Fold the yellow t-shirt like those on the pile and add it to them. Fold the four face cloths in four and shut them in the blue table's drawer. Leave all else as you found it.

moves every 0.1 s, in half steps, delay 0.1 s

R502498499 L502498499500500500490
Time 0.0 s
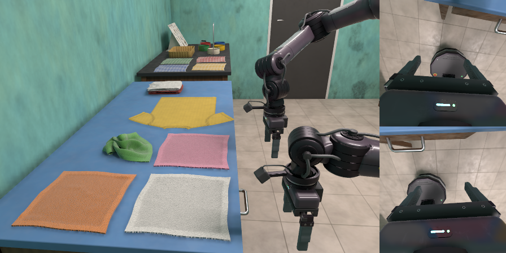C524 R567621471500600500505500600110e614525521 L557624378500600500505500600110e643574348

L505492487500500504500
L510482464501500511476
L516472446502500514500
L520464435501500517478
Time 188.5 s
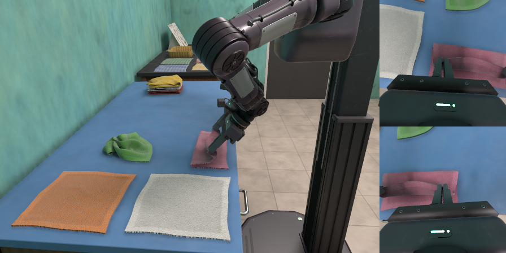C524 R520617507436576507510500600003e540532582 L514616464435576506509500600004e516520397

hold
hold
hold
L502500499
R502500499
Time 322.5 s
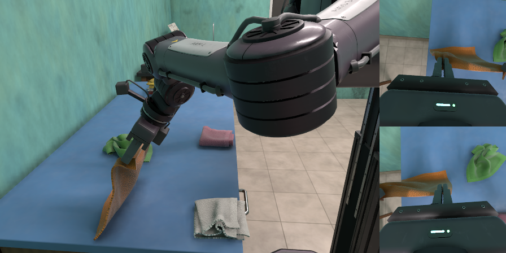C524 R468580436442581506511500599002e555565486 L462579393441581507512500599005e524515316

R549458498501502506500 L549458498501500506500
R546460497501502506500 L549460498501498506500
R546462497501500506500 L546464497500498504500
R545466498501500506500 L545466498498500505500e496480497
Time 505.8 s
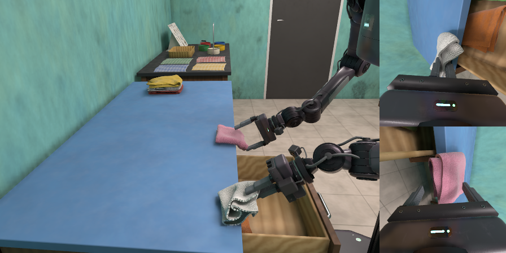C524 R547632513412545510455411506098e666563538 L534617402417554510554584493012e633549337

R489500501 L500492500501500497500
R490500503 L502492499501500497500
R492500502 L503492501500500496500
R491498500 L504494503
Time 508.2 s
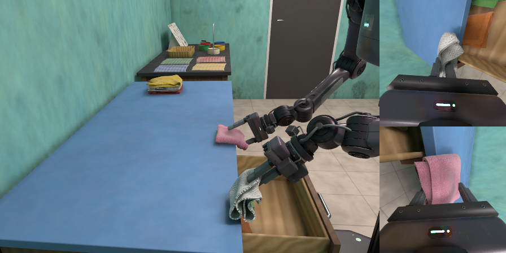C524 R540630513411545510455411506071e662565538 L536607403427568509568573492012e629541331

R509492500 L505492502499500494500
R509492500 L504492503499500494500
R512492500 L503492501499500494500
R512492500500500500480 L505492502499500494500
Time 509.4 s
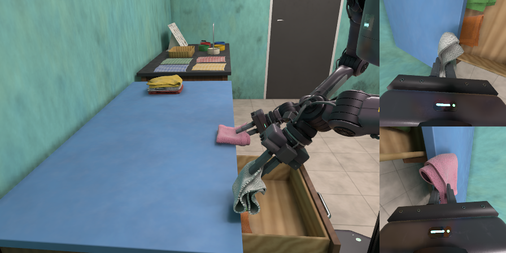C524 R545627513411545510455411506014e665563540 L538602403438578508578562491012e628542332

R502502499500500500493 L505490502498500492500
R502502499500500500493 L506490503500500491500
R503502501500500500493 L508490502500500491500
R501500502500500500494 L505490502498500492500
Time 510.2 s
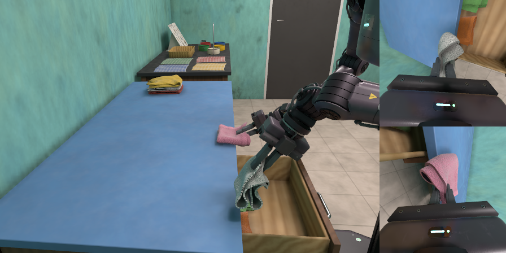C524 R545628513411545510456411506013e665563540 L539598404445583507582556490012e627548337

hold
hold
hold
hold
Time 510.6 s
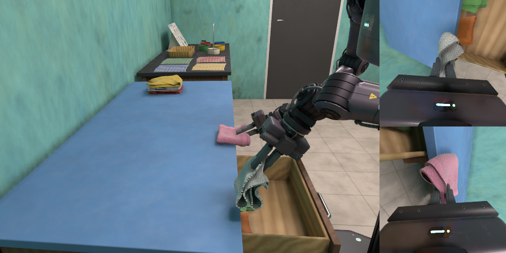C524 R545628513411545510455411506013e665563540 L539598404445583507582556490012e627548337

hold
L503500501
hold
hold
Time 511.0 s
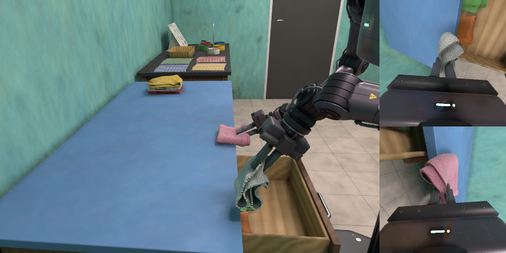C524 R545628513411545510455411506013e665563540 L539598404445583507582556490012e627548337

hold
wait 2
R503492498501500497500 L505502502
R505484497502500495500 L509504504501500497500
R503478498501500493500 L511504508
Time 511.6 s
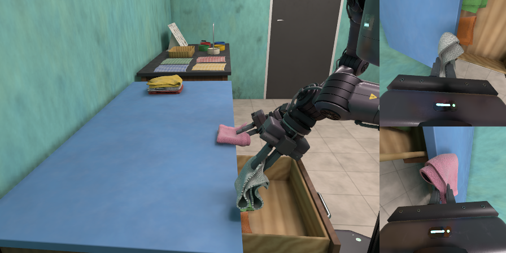C524 R545627513412546511454411505013e666562540 L539599404445583507583556490012e628548337

R503474498498500492500 L511504508
R505474497498498492500 L511506508499500498500
R505474497499498494500 L511506508
R507472496500500491500 L512506509
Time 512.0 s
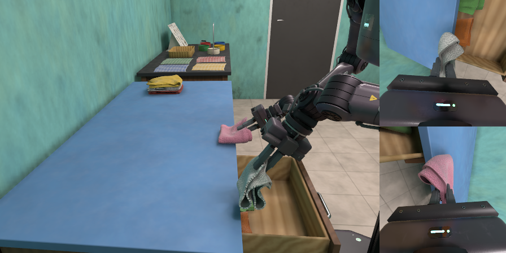C524 R546621512415551510449414506013e667560543 L541600406446584507583555490012e628549338

R508470493500500491500 L514506508499500498500
R510468492499500489500 L513506507
R510466492499500487500 L512508509501500497500
R510466490499500487500 L512510509
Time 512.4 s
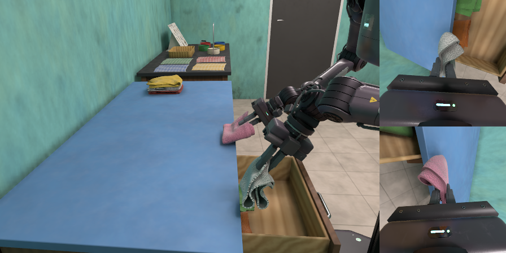C524 R547615511419558509442418506012e667558546 L544602408446584506583554490012e628549338

R512468489498500485500 L514510508499500498500
R515468485498500485500 L514510508
R515468482498500485500 L514510508501500497500
R514470481498500483500 L514512508
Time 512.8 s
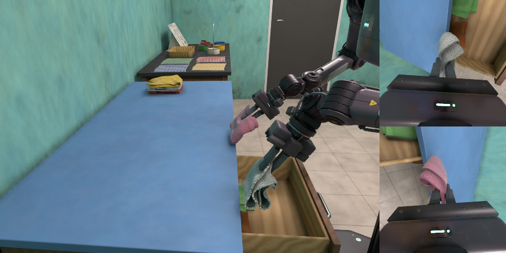C524 R550608508426566509434425507012e667558547 L546604410447585506584553490012e628548337

R514470476498500483500 L514514508498500497500
R517474472498500485500 L513514507498500497500
R517478468498500488500 L514514508
R515480464499500489500 L513516507501500497500
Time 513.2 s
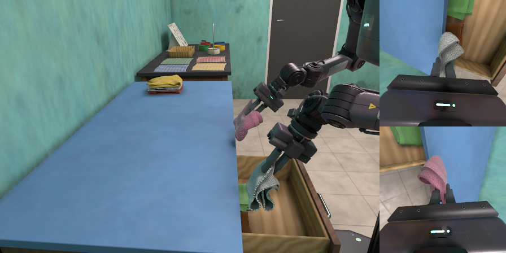C524 R553602503434575508426434508012e665560546 L548607411449586506585552490012e628549337

R514482463499500489500 L512516505
R514488460499500489500 L513518507500502496500
R514492456499500489500 L510518506
R513498457499500489500 L510520506500500496500
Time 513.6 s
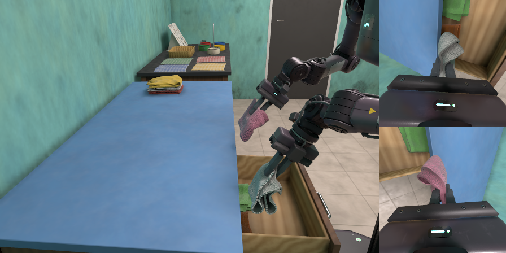C524 R556599494440580507421439509012e654560548 L550611413450587506586550490011e628549337

R513502457499500489500 L509520504
R514506456499500489500 L510520506
R513508457500500491500 L509518504499500498500
R511512457498500492500 L508520502500500496500
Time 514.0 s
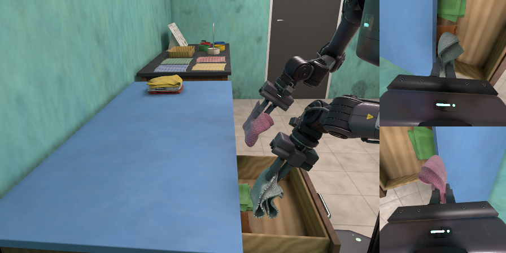C524 R558600485446584507417445510012e641560549 L552615414452587506587549490011e627549338

R510518460499500494500 L508520502500500496500
R513522461499498494500 L508520502
R508524466 L506520503499500498500
R509528467498500497500 L505520502
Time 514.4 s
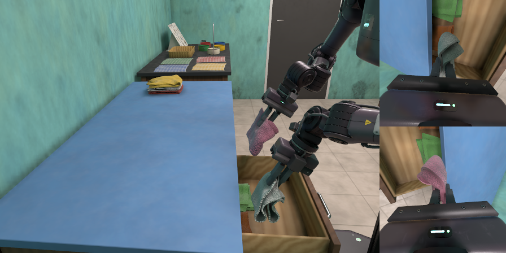C524 R560604476449586506414449509012e635561545 L553620414453588506588547490011e626549338

R507530471500500496500 L506520503501500497500
R507532476499500494500 L504520503
R506532478 L504518503499500498500
R506532483500500496500 L503516501
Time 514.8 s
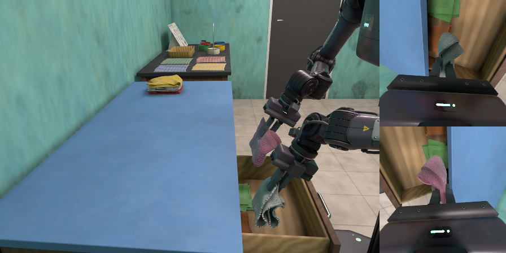C524 R560611470452588506413452510012e634564540 L553624414454589506588546490011e626550339

R505532488 L504518503499500498500
R504534491498500497500e526518469 L504518503
R503534494e527518471 L503516501501500497500
R504532495e522512478 L503514501
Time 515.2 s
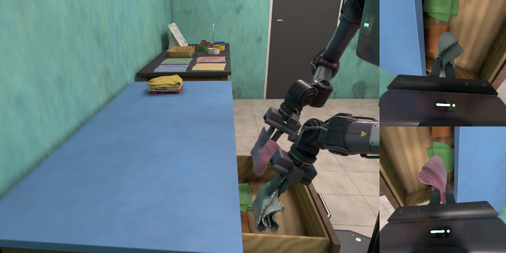C524 R561619467454589505412454510012e638568534 L553628414455589505588545490011e625551340

R502530499 L503514501
R502530499501500497500 L504516503499500498500
R503530501500500496500 L504514503
R503526501 L501512502499500498500
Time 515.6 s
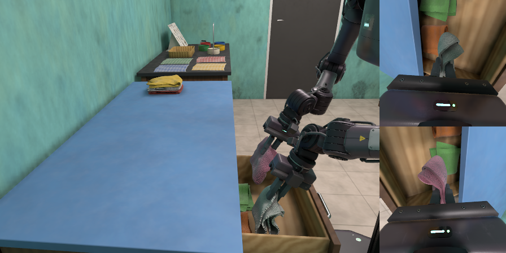C524 R561626467455589506411455510011e641569531 L554632415456589506589545490011e625552341

R503524501 L503512501
R502524503 L503512501
R504524503499500498500 L503510501499500498500
R504520503 L503510501
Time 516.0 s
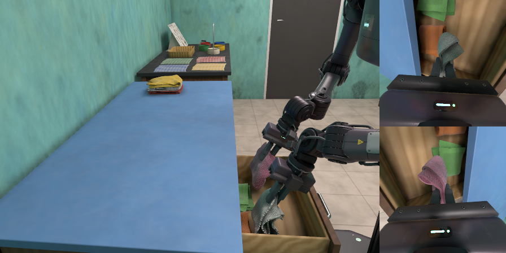C524 R561632467456589506411455510011e644570529 L554635414456590505589544490011e625553342

R501516502 L503508501
R501510502499500498500 L501504502
hold
hold
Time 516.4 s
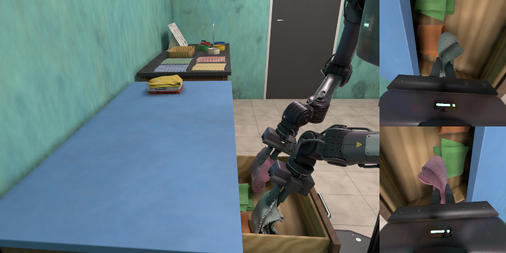C524 R561636467456590505411456510011e645570528 L553636414456590505589544490011e624553342

R503498501501500497500
hold
hold
hold
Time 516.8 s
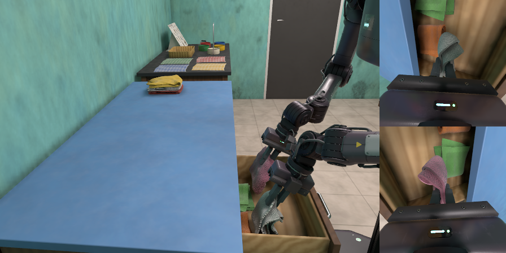C524 R561635467457590506411456510011e644570528 L553636415456590505589544489011e624553342

hold
hold
hold
hold
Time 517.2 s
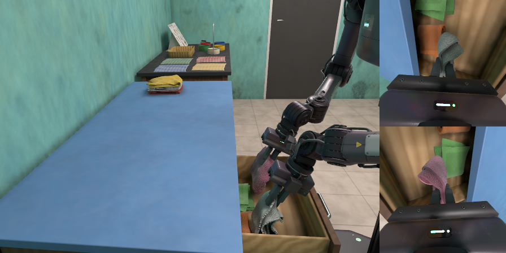C524 R561635467457590505411456510011e644570528 L553636414456590505589544489011e624553342

hold
hold
hold
hold
R501506502 L503506501
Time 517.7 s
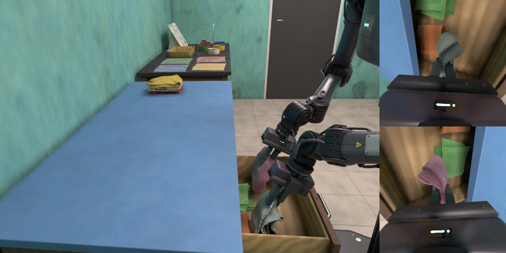C524 R561635467457590505411456510011e644570528 L553636414456590505589544489011e624553342

R501512502 L503512501
R503516501 L504514503
R503516501 L505516502
R503518498 L508518502501500497500
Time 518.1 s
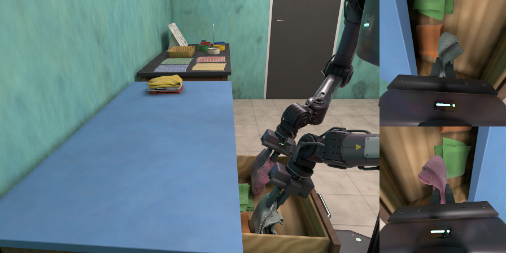C524 R561638468457590506411456510011e645571527 L554639415456590505589544489011e624554343

R505518497497498499500 L510518506
R511518496 L515516510500500496500
R515518494500500496500 L519514510
R518516492 L522512511498500497500
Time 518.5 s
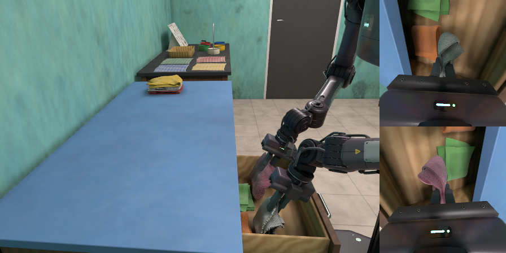C524 R562643467457590504410457510011e646571525 L556643416458591506590542490011e624555345

R519512489499500494500 L523510512499500494500
R523510487499500494500 L524508514
R523508487499500494500 L525508512500500496500
R521508488 L525506512499500494500
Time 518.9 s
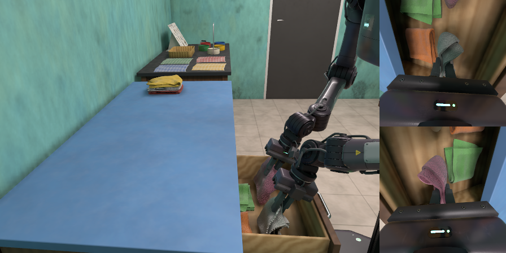C524 R566646464460592504409460510011e647572524 L561646418461592505591540490011e625556346

R519508489500500496500 L522506511
R518506492499500494500 L519506510500500496500
R517506493 L518506508500500496500
R514504492500500496500 L517504506
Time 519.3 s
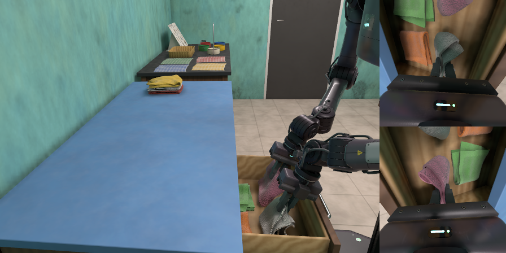C524 R570647462463593504408463511011e648572523 L565647420464593505592537489011e626557347

R512504493 L515502506498500497500
L509500504
R504500500499500498500
hold
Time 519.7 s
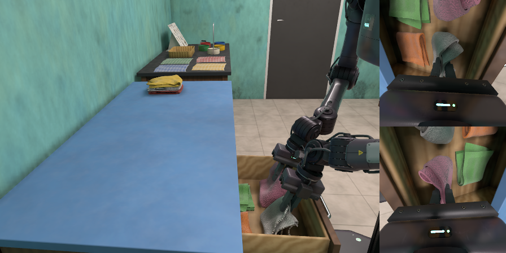C524 R572648461464593504407464510011e648572522 L567648421465594504593535489011e626558348

hold
hold
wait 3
Le524510510
Le547518520
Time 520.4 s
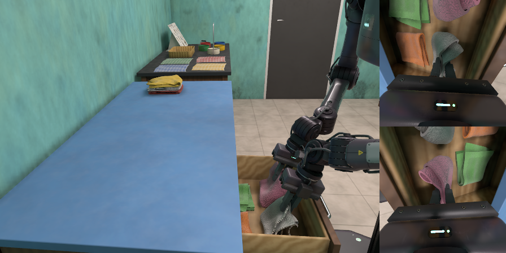C524 R572648461465593504407464511011e648572522 L567648421465594504593535489011e628559348

Le555520525
L501498502500500500500e555520529
Le555520534
Le553518537
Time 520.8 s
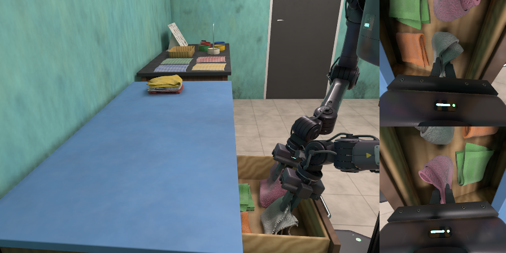C524 R572648461465593504407464511011e648572522 L567648421465594505593535489011e640563355

R503500501 L503496501498500497500e538512532
R504502500499500498500 L504490500498500492500e521508521
R505504497500500496500 L504484500499500489500e514508517
R505506497499500494500 L504482500498500485500
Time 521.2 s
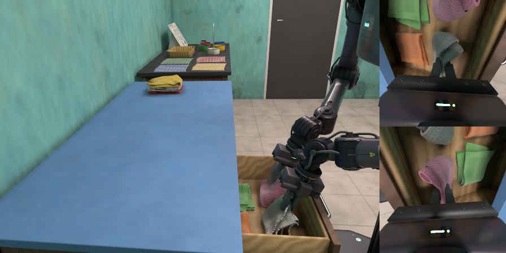C524 R572649461466594504407465511011e648572521 L567646421469595504594531489011e646565360

R506506499499500494500 L504480500498500483500
R507508501 L506478499498500483500
R506508499500500496500 L510480497498500483500
R506508499499500494500 L513482495498500480500
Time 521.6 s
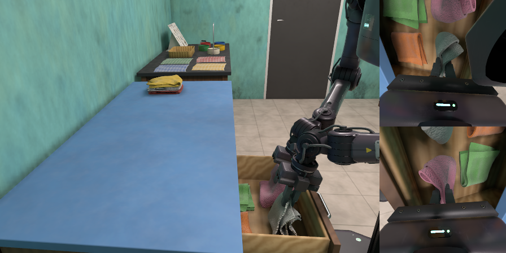C524 R573651460468595503406468511011e649573520 L568642421481598503597519488011e650568368

R506508499500500491500 L516484496496500477500
R506508499500500491500 L519488497496500472500
R504508500498500492500 L519492497495500471500
R503510501498500492500 L520494496495500471500
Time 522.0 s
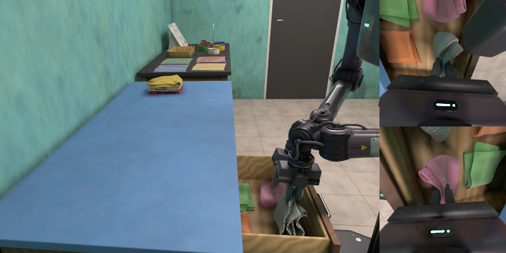C524 R574653460474596503404474511011e650573517 L572639420500600501599500488011e653571384

R504508500499500494500 L520494496495500475500
R504506500499500494500 L520496496496500477500
R503506501501500493500 L519498494497500479500
R502506499 L516498496498500480500
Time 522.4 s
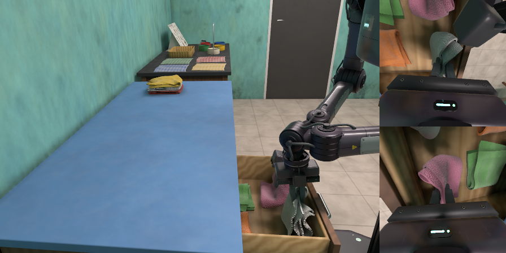C524 R575655460478598502403478511011e651573515 L576639418518598498598482488011e651572395

L511498499
R503500501499500498500 L504498500498500497500
L503498498499500498500
hold
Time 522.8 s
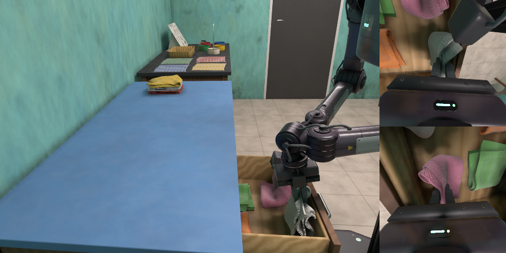C524 R575655460479598502403479511011e651573514 L577638418522597498597477488011e650572397

hold
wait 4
R500500500 L503494501499500498500
R500502500 L501488502
R503502501501502497500 L500484500500500496500
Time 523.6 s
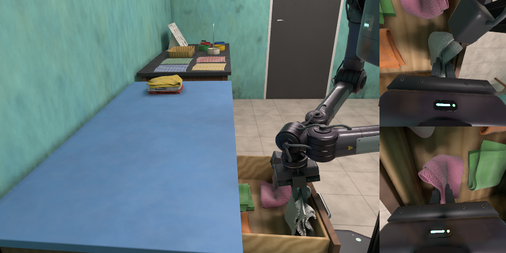C524 R574655460479598502403479511011e651573514 L577638418523597497597477488011e650572398

R503502501500502496500 L500482500
R502502499 L500480500500500496500
R502504499 L500480500499500494500
R502504499499500498500 L500484500
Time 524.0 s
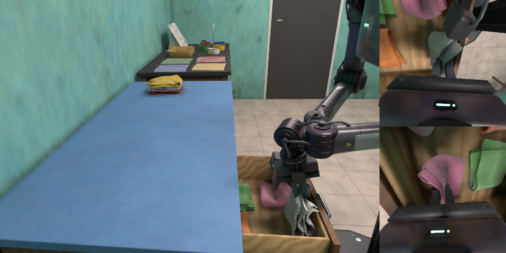C524 R575656460481598502403480512011e650574513 L577634418526597498596474488011e649572401

R500504500 L500488500498500497500
R501504502500500496500 L498496501
R501504502 L494506501
R502504499 L491512500501500497500
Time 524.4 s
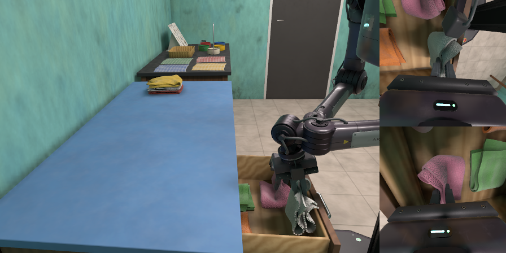C524 R574657460482598502402482512011e650574512 L576632418527596497595472489011e647572401

R502504499499500498500 L489514501
R502504499 L488516502
R503504501501500497500 L488516502499500498500
R501506502501500497500 L485516502
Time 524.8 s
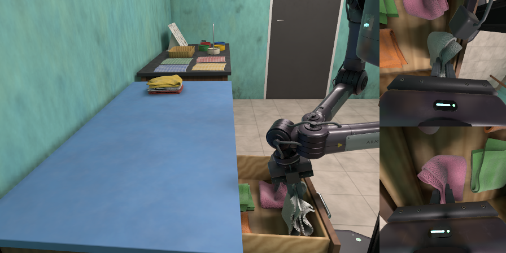C524 R574658460483599502402483512011e650574511 L573636419529596497595471488011e643573401

R500506500 L483516502
R498508501 L483516502
R498510501500502500500 L484516504501500502500
L484514504
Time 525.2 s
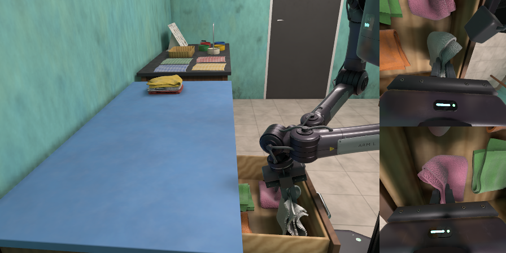C524 R574659460485599502402485511011e650574510 L570640419529596497595471489011e639574400

R498510501 L486512503
R498512501501502502500 L488510502
L489508501
hold
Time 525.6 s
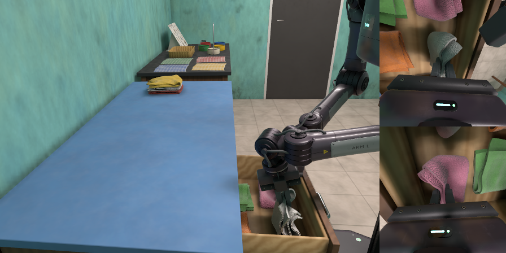C524 R574659460487599501402487511011e650574509 L566643420528596497595472488011e635574400

hold
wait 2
L500498500500500500500
hold
hold
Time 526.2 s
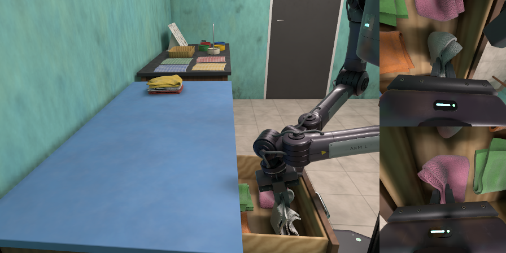C524 R574659460487599501402487511011e649574509 L566643420528596497595472488011e635574400

L502500499
hold
hold
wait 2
R497504502502502508500 L500500500
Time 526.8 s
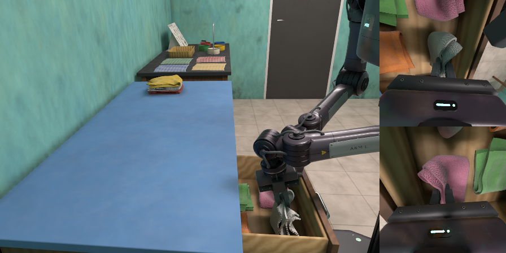C524 R574659460487599501402487511011e649574509 L566643420528596497595472488011e635574400

R490498503501502511500 L496504500498500501500
R486498503 L494504501
R481502503 L496504500501498502500
R482508501 L494506501
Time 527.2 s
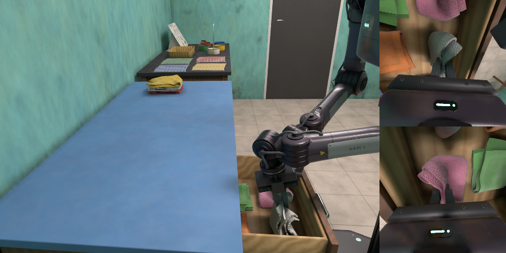C524 R572658460483599502402483512011e648574510 L565644420527596497596473489011e634574399

R487514501501500502510 L494508501501500502500
R491518500502500503509 L492508502499500503500
R496520500500500504531 L494510501499500503500
L491510500
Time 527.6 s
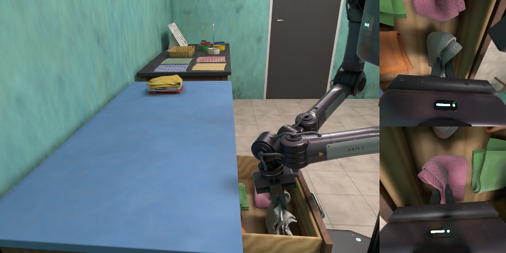C524 R570659460484599502402484512011e647574509 L563646420525597497596475489011e633574398

R501518502501502506540 L491510500501500502500
R498516501502502508500 L491510500500500504500
L491510500500500504500
R498514501 L491510500500500504500
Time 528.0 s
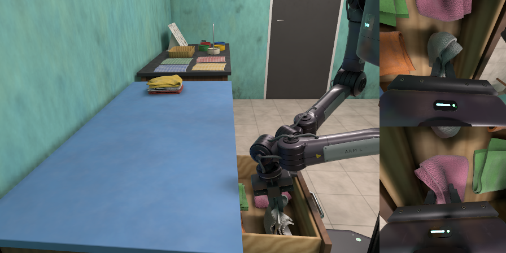C524 R570659460486599502402486512044e647574508 L561648421523597497597477489011e631574397

L492510502500500504500
R500512500 L492510502501500506500
R500508500 L494510501501500506500
R503498501 L494512501501500506500
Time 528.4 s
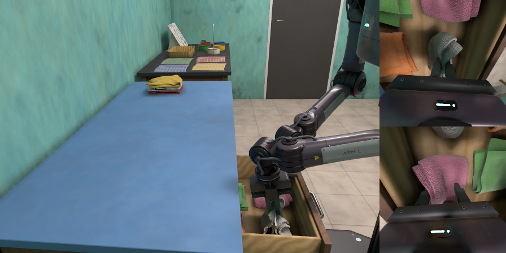C524 R569659460485599502402485512057e647574509 L559651421519598497597481489011e630574395

R507488501 L494510501502500508500
R509474500 L494508501502500508500
R512464500 L496508502499500507500
R513460499500500504500 L496508502499500507500
